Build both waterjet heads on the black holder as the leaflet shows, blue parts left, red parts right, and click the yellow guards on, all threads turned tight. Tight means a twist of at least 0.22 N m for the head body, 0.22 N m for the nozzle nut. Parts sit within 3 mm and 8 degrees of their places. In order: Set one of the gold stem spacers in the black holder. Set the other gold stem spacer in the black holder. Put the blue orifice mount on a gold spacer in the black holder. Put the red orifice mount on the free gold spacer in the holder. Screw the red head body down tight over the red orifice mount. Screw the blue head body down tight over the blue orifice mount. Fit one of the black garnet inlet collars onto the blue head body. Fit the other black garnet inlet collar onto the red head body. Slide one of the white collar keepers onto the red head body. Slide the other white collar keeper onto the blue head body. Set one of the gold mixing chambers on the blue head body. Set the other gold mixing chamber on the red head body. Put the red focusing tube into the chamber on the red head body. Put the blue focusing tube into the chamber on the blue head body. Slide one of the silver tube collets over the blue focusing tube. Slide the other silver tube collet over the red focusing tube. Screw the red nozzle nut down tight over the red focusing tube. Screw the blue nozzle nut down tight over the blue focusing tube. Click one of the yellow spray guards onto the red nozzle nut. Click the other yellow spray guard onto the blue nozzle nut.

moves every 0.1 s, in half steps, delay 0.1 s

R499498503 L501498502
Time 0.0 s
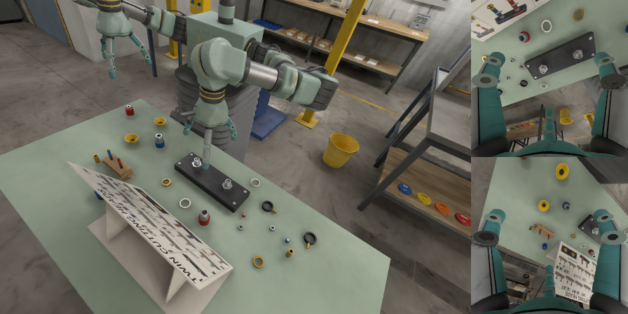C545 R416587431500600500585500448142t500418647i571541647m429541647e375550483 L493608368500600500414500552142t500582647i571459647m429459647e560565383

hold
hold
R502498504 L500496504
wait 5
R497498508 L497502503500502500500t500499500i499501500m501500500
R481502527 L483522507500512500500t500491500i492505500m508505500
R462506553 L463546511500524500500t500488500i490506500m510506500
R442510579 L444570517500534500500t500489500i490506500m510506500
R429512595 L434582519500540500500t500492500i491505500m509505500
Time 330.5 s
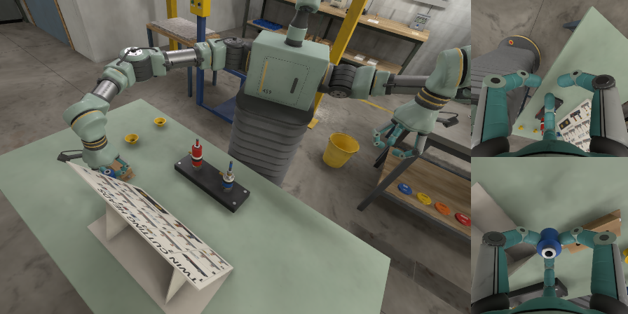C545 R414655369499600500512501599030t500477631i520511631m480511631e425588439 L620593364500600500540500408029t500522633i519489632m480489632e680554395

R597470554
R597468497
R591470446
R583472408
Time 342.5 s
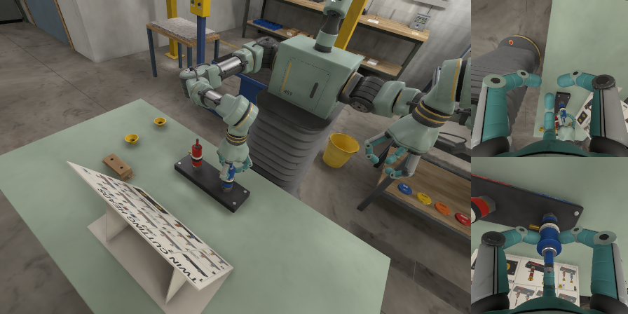C545 R511641370499600500557500418030t500476631i521511632m481510632e476596430 L607593346500600500505500400029t500522633i519489632m480489632e674554354

R498502505
hold
Rt500511494i485490490m513490490
R498502505499498498500t500504498i494496497m505496497
R498502505499496498500t500499500i501500500m499500500
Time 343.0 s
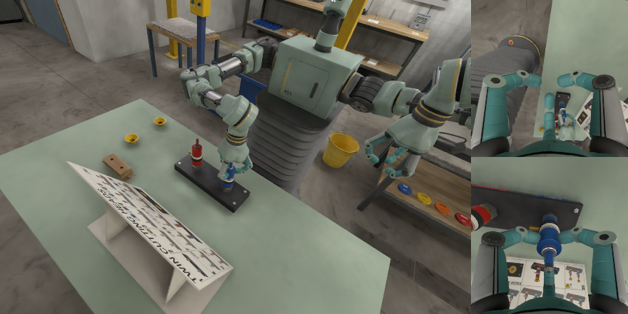C545 R511641370499600500552500415030t500476631i521511632m481510632e476596430 L607593346500600500505500400029t500522633i519489632m480489632e674554354

R498502505500494500500t500498500i502501500m498501500
R497502504500488500500t500496500i503501500m498502500
R497500504500452500500t500496500i503502500m497502500
R499498503500410500500
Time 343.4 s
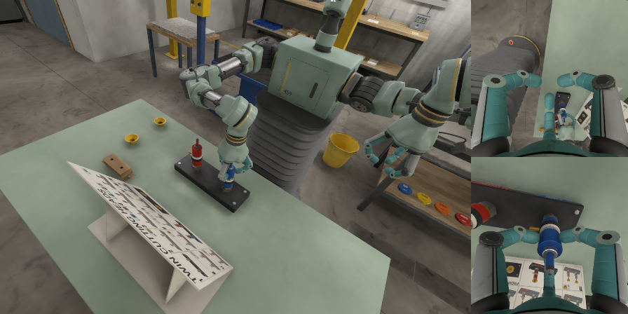C545 R511642371500600500555500417035t500474631i523512632m479511632e476596430 L607593346500600500505500400029t500522633i519489632m480489632e674554354

R499496503500382500500m497502500
R500496504500372500500t500499501
R499496503500370500500
R500498504500370500500i500501501m499501501
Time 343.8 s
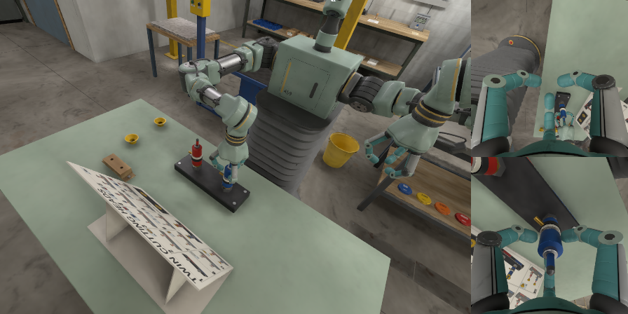C545 R511642371500600500594500466041t500471631i525513632m476513632e474591430 L607593346500600500505500400029t500522633i519489632m480489632e674554354

R499498503500372500500
R499498503500372500500
R499498503500370500500
R499496503500370500500
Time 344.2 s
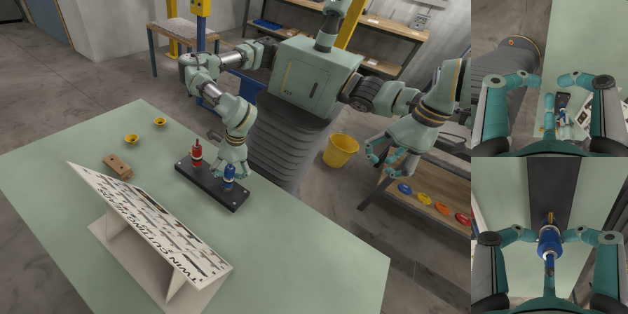C545 R511642371500600500584500554042t500471632i525514633m475514633e474584431 L607593346500600500505500400029t500522633i519489632m480489632e674554354

R500496504500370500500e502482499
R502496503500370500500
R501498502500370500500
R499498503500370500500
